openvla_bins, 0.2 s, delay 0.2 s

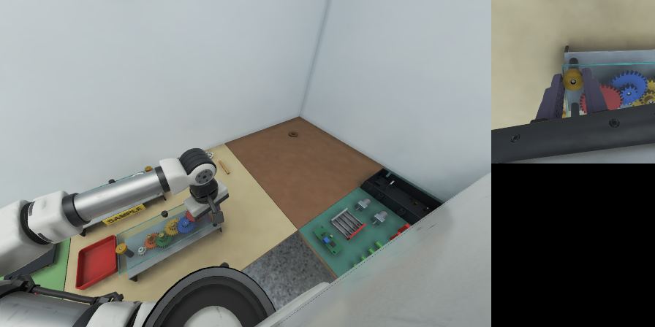R -104 165 517, 0 71 71, -73 48 -48, 24. Base. Camera 592, 0 -71 -71

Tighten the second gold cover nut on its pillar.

129 128 128 128 187 187 0 128 128 128
